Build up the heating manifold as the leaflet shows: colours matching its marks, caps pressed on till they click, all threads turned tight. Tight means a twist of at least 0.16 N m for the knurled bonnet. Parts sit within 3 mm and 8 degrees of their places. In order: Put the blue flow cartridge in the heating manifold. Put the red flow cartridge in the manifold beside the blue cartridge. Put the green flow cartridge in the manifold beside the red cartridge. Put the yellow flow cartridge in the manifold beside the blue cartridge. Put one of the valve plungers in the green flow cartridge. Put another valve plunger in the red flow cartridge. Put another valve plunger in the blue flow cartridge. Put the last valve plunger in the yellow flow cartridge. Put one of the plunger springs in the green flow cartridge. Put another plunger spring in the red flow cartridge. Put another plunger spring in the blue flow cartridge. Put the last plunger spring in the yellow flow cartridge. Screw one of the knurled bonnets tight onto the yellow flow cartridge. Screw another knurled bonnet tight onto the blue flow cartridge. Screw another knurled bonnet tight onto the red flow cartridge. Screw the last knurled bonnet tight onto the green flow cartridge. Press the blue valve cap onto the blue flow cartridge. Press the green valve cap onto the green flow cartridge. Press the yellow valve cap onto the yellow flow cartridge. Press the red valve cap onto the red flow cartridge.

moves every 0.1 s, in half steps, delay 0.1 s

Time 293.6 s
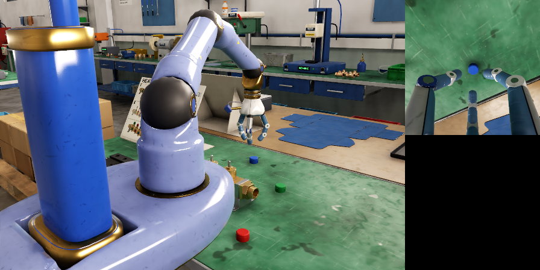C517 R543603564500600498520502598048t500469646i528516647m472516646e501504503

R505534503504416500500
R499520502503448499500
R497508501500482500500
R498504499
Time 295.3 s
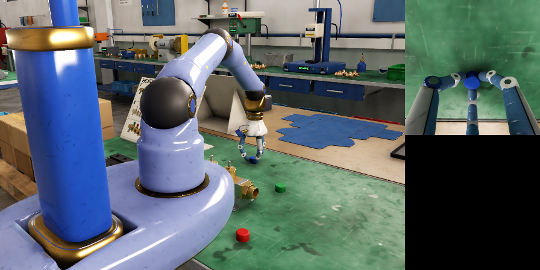C517 R545620564500600500472500596029t500477647i518511647m480512647e508516506

Rt500517492i478487487m521488488
Rt500527485i466480475m532481476
Rt500529482i464479471m535479472
Ri465480472m534480473
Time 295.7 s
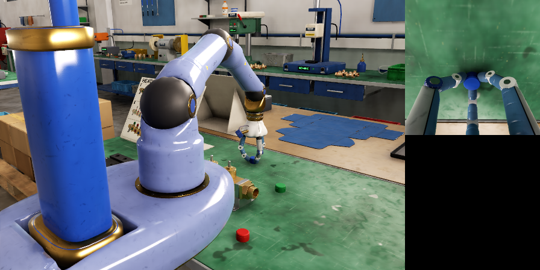C517 R545621564500600500472500596025t500479646i517509646m482511646e508516506

R501498498
R497490496
R493478492t500527484
R485466478
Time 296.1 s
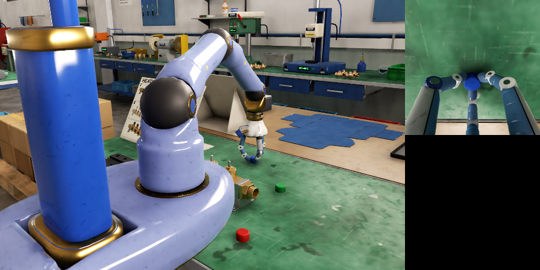C517 R545620564500600500472500596024t500480645i516510646m482511645e508515506

R477458463
R463456446
R453454431
R448452424
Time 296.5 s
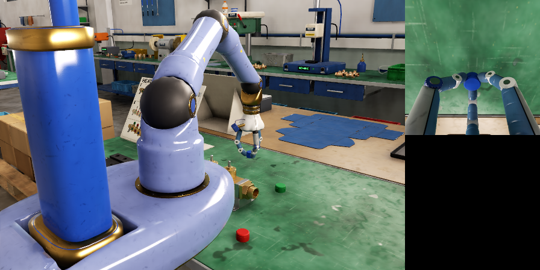C517 R539612556500600501472499596024t500480645i516510646m482511645e504501501

R444452419
R443454417e458422448
R443454417
R443454417
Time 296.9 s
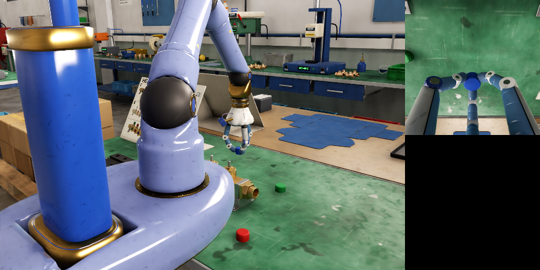C517 R527602539500600501471499596024t500480645i516510646m482511645e496482490

R443454417
R445454418
R446454419
R449460427
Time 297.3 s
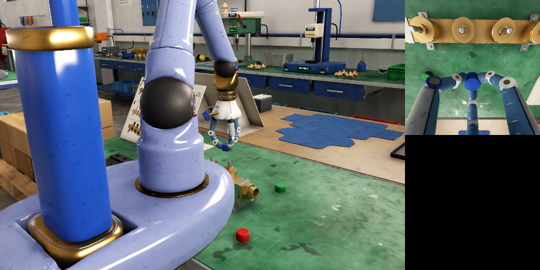C517 R515592521500600501471499596024t500480645i516510646m482511645e488468475

R456472438
R469486456
R480500471
R490506485
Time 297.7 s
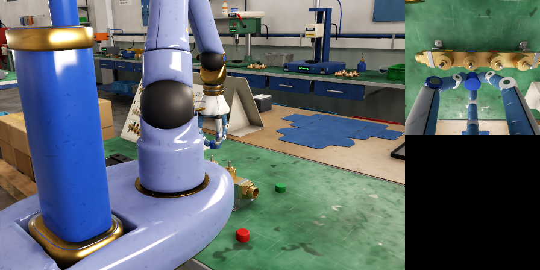C517 R506586508500600501471499596024t500480645i516510646m482511645e484461461

R496506495
hold
hold
R502500501
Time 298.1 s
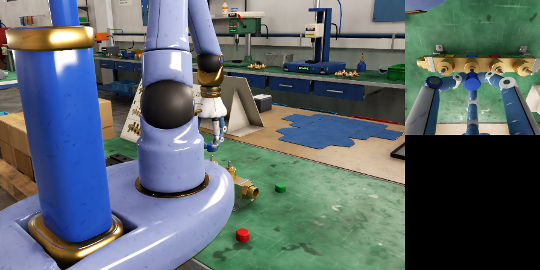C517 R504587506500600500471500596024t500480645i516510646m482511645e484460461

hold
hold
hold
R499502497
R498504495
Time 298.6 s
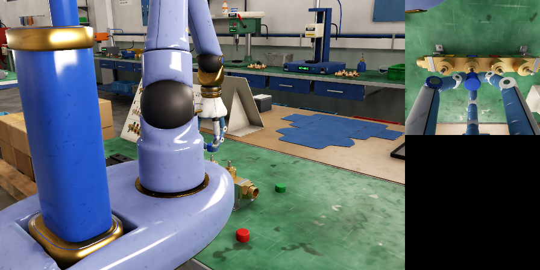C517 R504587506500600500471500596024t500480645i516510646m482511645e484461461

R497508494
R497508496
R500510500
R500510500
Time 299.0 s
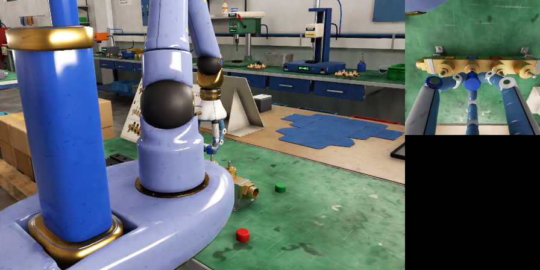C517 R504589505500600500471500596024t500480645i516510646m482511645e484461461

R500510500
R500508500
R500508500
R500510500
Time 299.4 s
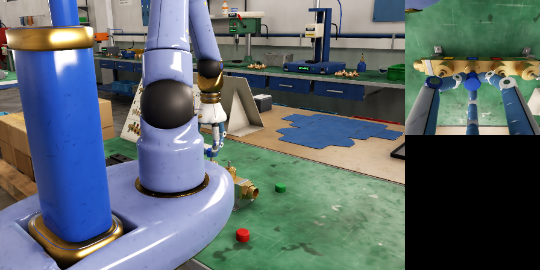C517 R504591505500600500471500596024t500480645i516510646m482511645e484462464

R500510500
R500510500
R501510498
R501508498
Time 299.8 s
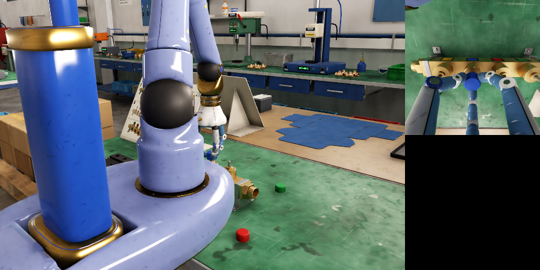C517 R504594505500600500471500596024t500480645i516510646m482511645e485463466

R500506500
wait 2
R501508498
R501512498
R500516500
